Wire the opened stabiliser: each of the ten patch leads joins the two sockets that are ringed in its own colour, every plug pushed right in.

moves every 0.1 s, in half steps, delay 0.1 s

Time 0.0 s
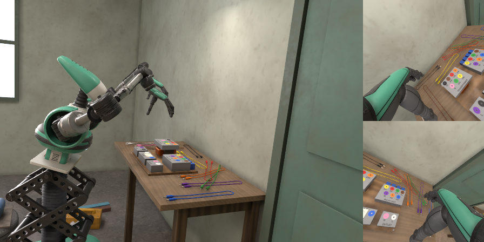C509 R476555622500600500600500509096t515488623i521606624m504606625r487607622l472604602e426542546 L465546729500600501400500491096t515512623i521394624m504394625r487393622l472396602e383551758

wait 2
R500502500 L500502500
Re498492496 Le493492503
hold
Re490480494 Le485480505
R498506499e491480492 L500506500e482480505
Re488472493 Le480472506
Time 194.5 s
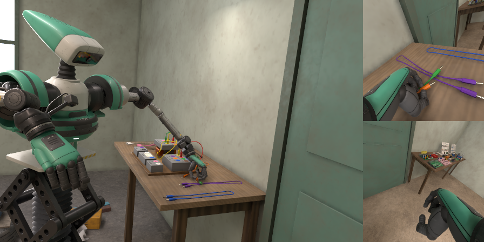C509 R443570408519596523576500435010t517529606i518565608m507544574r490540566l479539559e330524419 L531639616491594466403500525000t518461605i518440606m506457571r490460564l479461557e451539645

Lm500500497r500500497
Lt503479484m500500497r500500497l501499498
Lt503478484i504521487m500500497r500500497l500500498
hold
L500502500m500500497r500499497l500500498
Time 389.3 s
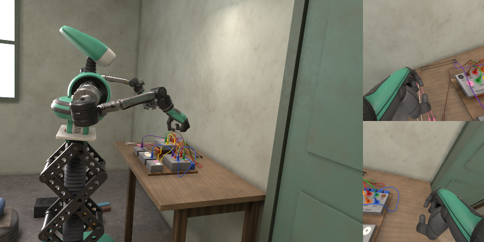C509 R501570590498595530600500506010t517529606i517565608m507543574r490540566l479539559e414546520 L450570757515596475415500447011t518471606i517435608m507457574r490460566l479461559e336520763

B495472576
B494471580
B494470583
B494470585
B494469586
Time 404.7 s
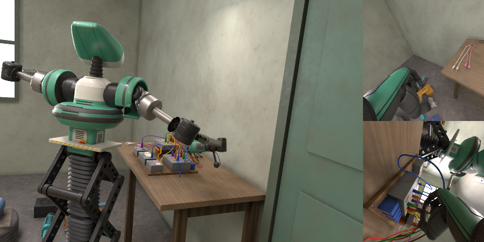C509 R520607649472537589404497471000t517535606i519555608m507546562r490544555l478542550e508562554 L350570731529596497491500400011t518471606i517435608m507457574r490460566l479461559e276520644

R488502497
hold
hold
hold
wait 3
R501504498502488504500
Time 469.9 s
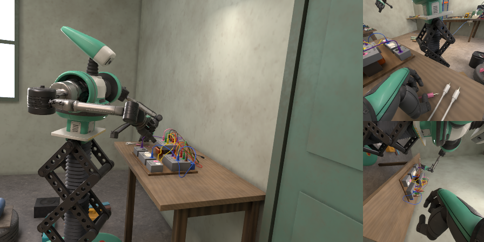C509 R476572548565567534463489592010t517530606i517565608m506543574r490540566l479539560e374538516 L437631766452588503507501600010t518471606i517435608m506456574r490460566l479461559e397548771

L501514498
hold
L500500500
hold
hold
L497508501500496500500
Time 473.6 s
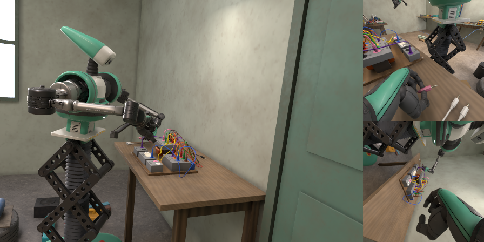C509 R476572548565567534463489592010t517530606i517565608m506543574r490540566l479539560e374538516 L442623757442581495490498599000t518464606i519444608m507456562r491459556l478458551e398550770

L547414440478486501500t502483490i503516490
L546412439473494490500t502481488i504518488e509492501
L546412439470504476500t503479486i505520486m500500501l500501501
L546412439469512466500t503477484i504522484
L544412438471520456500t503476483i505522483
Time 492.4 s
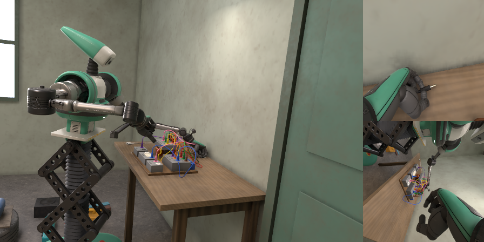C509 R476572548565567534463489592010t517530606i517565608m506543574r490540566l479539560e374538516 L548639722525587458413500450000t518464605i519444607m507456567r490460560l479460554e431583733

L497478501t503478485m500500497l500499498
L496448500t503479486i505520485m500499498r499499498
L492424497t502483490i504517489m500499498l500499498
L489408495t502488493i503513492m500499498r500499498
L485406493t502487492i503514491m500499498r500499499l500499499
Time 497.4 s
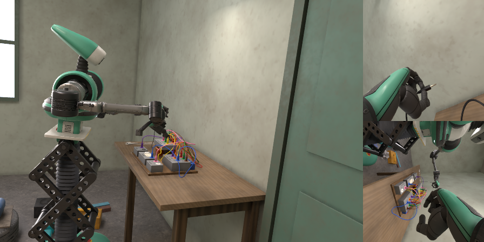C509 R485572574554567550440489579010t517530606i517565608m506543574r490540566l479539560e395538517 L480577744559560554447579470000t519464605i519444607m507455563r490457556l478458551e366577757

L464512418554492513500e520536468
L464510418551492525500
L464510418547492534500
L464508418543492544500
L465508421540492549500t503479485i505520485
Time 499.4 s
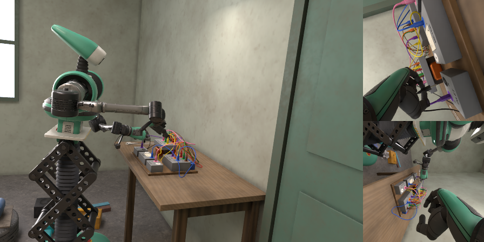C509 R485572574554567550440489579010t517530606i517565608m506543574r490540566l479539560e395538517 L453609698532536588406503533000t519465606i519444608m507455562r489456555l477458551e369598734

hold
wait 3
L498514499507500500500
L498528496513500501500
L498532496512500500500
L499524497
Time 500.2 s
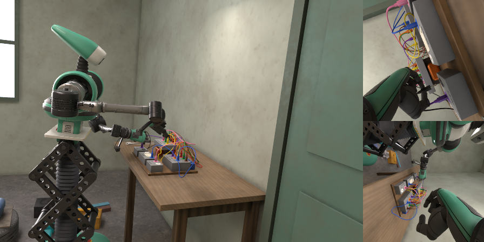C509 R485572574554567550440489579010t517530606i517565608m506543574r490540566l479539560e395538517 L453612698531532590406501533000t519465606i519444608m507455562r489456555l477458551e369598733

L500516500
L500510500
L500506500
L500506500
hold
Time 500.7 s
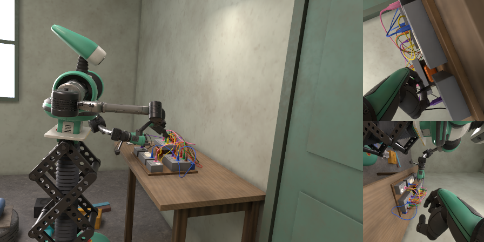C509 R485572574554567550440489579010t517530606i517565608m506543574r490540566l479539560e395538517 L453615698532531590406501533000t519465606i519444608m507455562r489456555l477458551e368599733

hold
hold
L497506501
L497514501
L496518502t501488494i502511493r500501500
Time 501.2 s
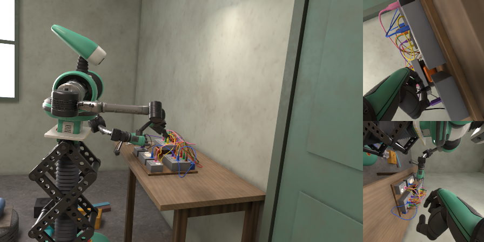C509 R485572574554567550440489579010t517530606i517565608m506543574r490540566l479539560e395538517 L453616698532531590406501533000t519464606i519444608m507455562r489456555l477458551e368599733

L496520502t501486492i503514491e501498503
L496520502t502484491i503516489e501498503
L496524502t503482489i504518487e499500502
L496526502t504480487i505520485e497500498
L496526502t504478486i505522483
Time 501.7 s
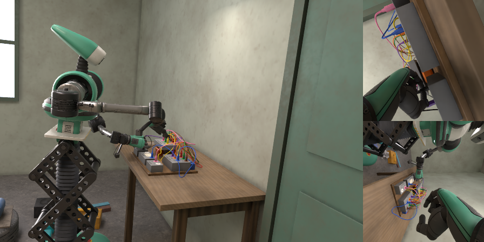C509 R485572574554567550440489579010t517530606i517565608m506543574r490540566l479539560e395538517 L453620698532530590406502533000t517464605i519443608m507455562r489457556l477458551e368598733

L496532502
L496536502
L496532502t507479486
L496524502
L496514502
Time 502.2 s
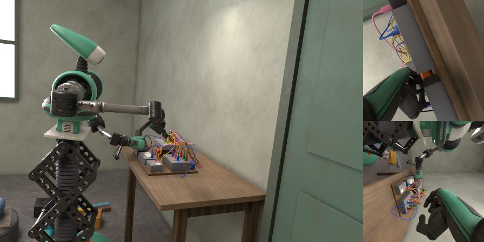C509 R485572574554567550440489579010t517530606i517565608m506543574r490540566l479539560e395538517 L453622698532530590406503533000t512463604i518443608m507455562r489457556l477458551e367598732

L497506501
L499504502
hold
hold
hold
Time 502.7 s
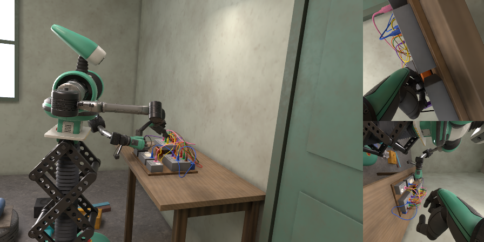C509 R485572574554567550440489579010t517530606i517565608m506543574r490540566l479539560e395538517 L453621698532531590406502533000t514463605i519443608m507455562r489457556l477458551e367599732

L500500500500500500500
hold
hold
hold
L500500500500500500500
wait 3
Lt505479487i504521484
Lt502489494i502511493
L500500500t500501500i500501500
Li500499500
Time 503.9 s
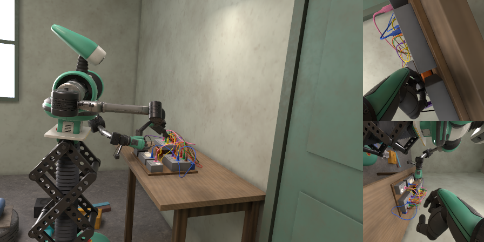C509 R485572574554567550440489579010t517530606i517565608m506543574r490540566l479539560e395538517 L453621698532531590406503533000t514463605i519443608m507455562r489457556l477458551e367599732

Lt501502500i500499500
Lt501502500i500498499
Lt501504500i500497499
Lt501507501i499493499m500501505r500501502l500500502
Lt502505501m500502507r500502506l501502505
Lt502502501i499497500m500501508r500501505l501503506
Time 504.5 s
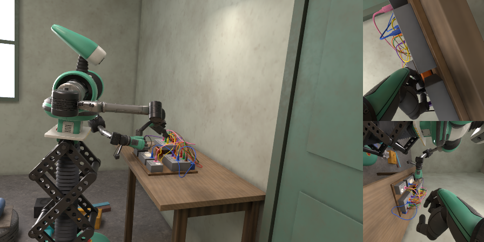C509 R485572574554567550440489579010t517530606i517565608m506543574r490540566l479539560e395538517 L453621698532531590406503533009t515470605i518436608m507455565r490458557l477458552e367599732

Lm500500506r500501503l501501503
L496496495501500503500m500500505r501502504l500500502
L494492487t501501500i500499500l501500502
L493476477503500499500t500507501i499494500
L498456470505498492500t499512501i498489500r500500502
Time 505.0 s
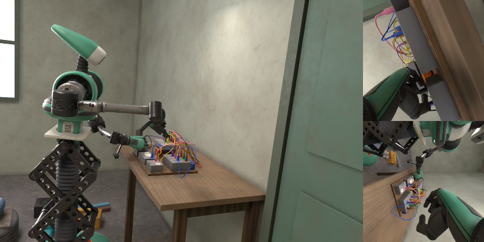C509 R485572574554567550440489579010t517530606i517565608m506543574r490540566l479539560e395538517 L452620696531531590405501533011t517472606i517434608m507456574r490461564l478460558e368599732

L507436474507494485500t498515506i498485506l500500501
L521426482508492479500t497515512i498483514r500499501
L534414491512490481500t499512514i499487514
L544402495513486487500l500501501
L548392495513488491500e550506451
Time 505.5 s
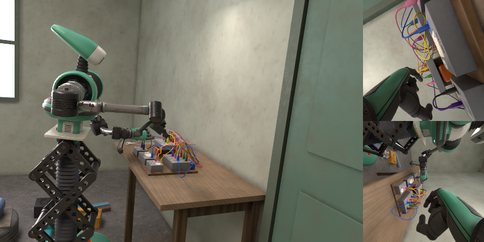C509 R485572574554567550440489579010t517530606i517565608m506543574r490540566l479539560e395538517 L457601691529519594404512527044t515493620i515411622m507456574r491460566l478460559e374601725

L546390494510492495500e549502453
L545388496506498494500t500501500e555492466
L545388496501502491500e560482476
L545394500497508486500e554478489
L545402507495512482500
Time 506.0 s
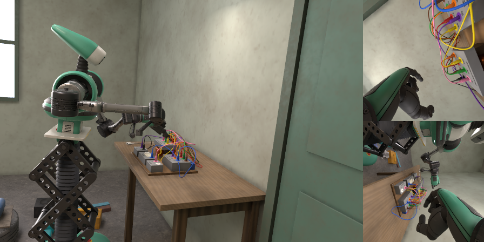C509 R485572574554567550440489579010t517530606i517565608m506543574r490540566l479539560e395538517 L469572690526513596404517524046t515495622i515411623m507456574r491460566l478461560e389600715

L544426521493518481500
L546454536492524483500
L546490558492530490500
L547520579490534496500
L547542591491538504500
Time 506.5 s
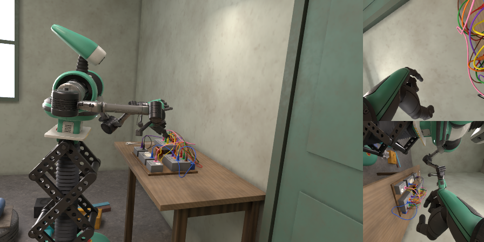C509 R485572574554567550440489579010t517530606i517565608m506543574r490540566l479539560e395538517 L482560699546515588413530540047t515495622i515411623m507456574r491460566l478461560e392596723

L548552597491542514500e429448623
L548554597491542522500e441428619
L549554598488538530500e457414605
L551554596487534539500
L552552597486528545500
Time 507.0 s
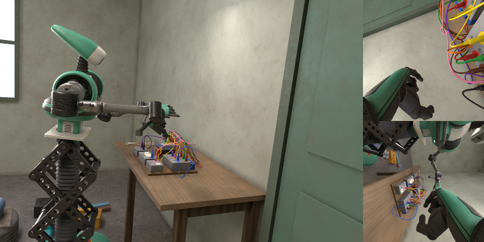C509 R485572574554567550440489579010t517530606i517565608m506543574r490540566l479539560e395538517 L495574723568533566427521565047t515495622i515411623m507456574r491460566l478461560e377582751

L538548593482522550500
L518548584480516554500
L486544571478510557500
L456544558477508559500
L430542543477506559500
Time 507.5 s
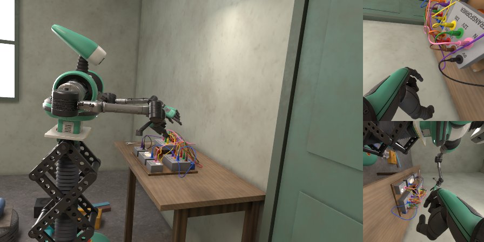C509 R485572574554567550440489579010t517530606i517565608m506543574r490540566l479539560e395538517 L498588744552571548433500574047t515495622i515411623m507456574r491460566l478461560e379560764

L410542533474504559500
L400542531474504559500
L397544532473504558500
L397546532469506553500
L397546532465508549500
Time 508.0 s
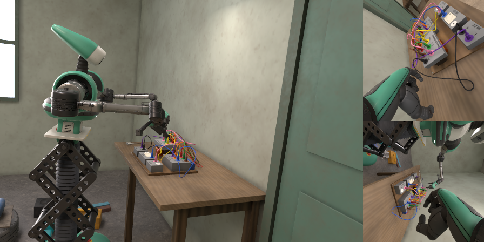C509 R485572574554567550440489579010t517530606i517565608m506543574r490540566l479539560e395538517 L473599752511596526440485578047t515495622i515411623m507456574r491460566l478461560e373553767

L396548534459510545500
L395548535454510542500
L394550537449512536500
L395552538446512530500
L406556533449510525500
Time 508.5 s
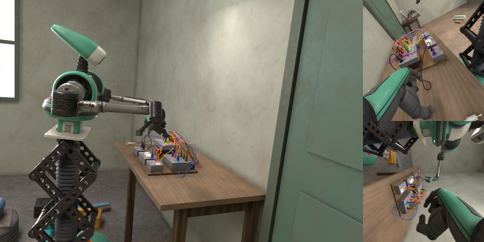C509 R485572574554567550440489579010t517530606i517565608m506543574r490540566l479539560e395538517 L445611759478597488451500587047t515495622i515411623m507456574r491460566l478461560e368552768

L419560527455508519500e515534488
L437560517467506515500
L459554512480502509500
L478542505
L490530501
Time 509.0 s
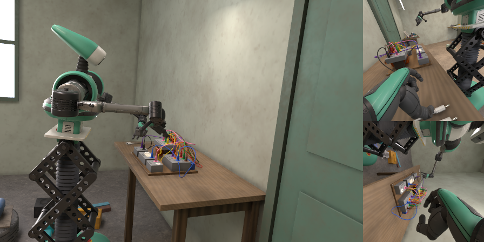C509 R485572574554567550440489579010t517530606i517565608m506543574r490540566l479539560e395538517 L428625764467586461454522586047t515495622i515411623m507456574r491460566l478461560e370560765

L496516500499502502500
hold
hold
L501500498
hold
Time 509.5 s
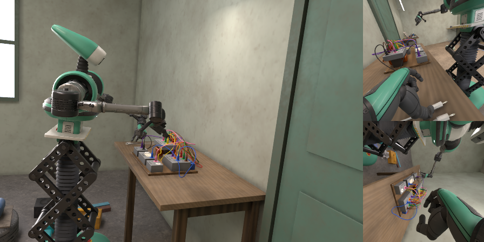C509 R485572574554567550440489579010t517530606i517565608m506543574r490540566l479539560e395538517 L427628764466585460454522586047t515495622i515411623m507456574r491460566l478461560e372563764

L500500500
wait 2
L500502500
L498512499
L497522498
L498524499
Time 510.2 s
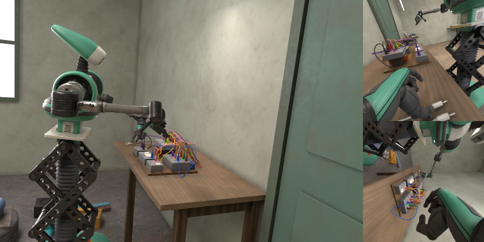C509 R485572574554567550440489579010t517530606i517565608m506543574r490540566l479539560e395538517 L427629764466585460454522586047t515495622i515411623m507456574r491460566l478461560e373563764

L500520500
L501512498
L501506498t498500500
L504506490t498501500
L507504481t498501501
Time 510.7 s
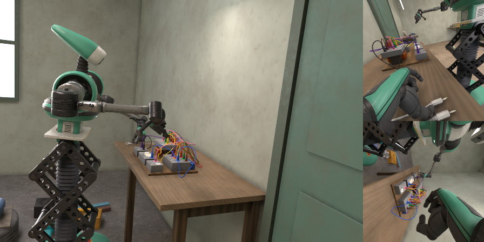C509 R485572574554567550440489579010t517530606i517565608m506543574r490540566l479539560e395538517 L428633764466585461454521586047t516495622i515411623m507456574r491460566l478461560e374566763

L511504476t496500501
L512504474t495499500
L512504474t495498500
L511504476t495497500
L508504484t494497500
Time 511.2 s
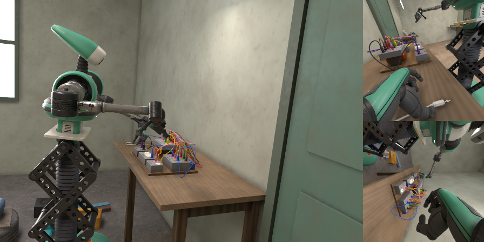C509 R485572574554567550440489579010t517530606i517565608m506543574r490540566l479539560e395538517 L430633758465585461454521587049t517497623i515411623m507456574r491460566l478461560e373566763

L503502492498498499500t496497498i500503496
L492504502506494502500t497494492i500509487
L484506511513492506500t499488484i501511485
L479506515515490510500t501489486i501510489
L477504514515488510500t502489491i502510496
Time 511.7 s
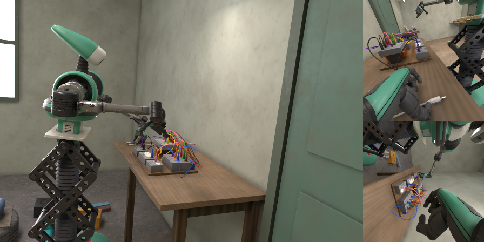C509 R485572574554567550440489579010t517530606i517565608m506543574r490540566l479539560e395538517 L429634758464587465450514586032t515486612i516422610m507456574r491460566l478461560e370564764

L477504514517488511500t501491497i501510499
L479504515515490510500t502489499i501505500
L486504510510494506500i501505500
Lt500502499i501503499
Lt500496497i502511495m500500498r499500498l501499498
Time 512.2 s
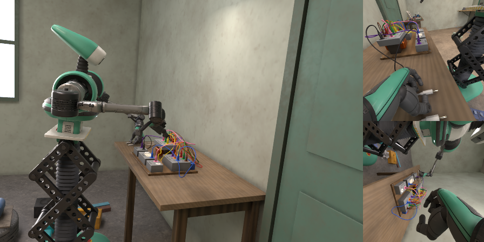C509 R485572574554567550440489579010t517530606i517565608m506543574r490540566l479539560e395538517 L424635762460587472443500582012t518472607i518433608m507456574r491460566l478461560e364558767

Lt500501500i500501500m499500500r499500500l501500500
Lt500498501r500500501
Lt500499500i499500501m500500501r500500501
Lt501490496i502510496m500500498r500499498l500499498
Lt500499500i499499500m500500501r500500501l500499500
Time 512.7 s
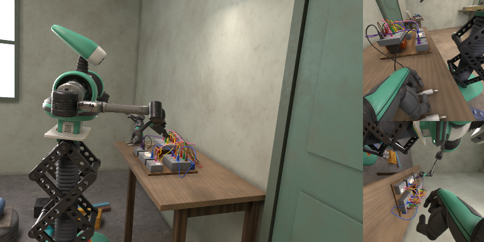C509 R485572574554567550440489579010t517530606i517565608m506543574r490540566l479539560e395538517 L424635762460587472443500582009t517471606i518438607m506456574r490460566l479461559e364558767

L500500500500502500500i499495502r500500501l500500501
L499508497500514500500
L496516495500526500500
L498520496500522500500
L498518499
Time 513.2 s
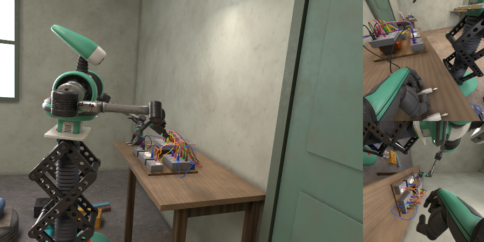C509 R485572574554567550440489579010t517530606i517565608m506543574r490540566l479539560e395538517 L423637761457587477453500588010t517470606i518435608m506456574r490460566l479461560e367561766

L498514499
L500508500
L500506500
hold
Lt500501501
Lt500498501i500502500
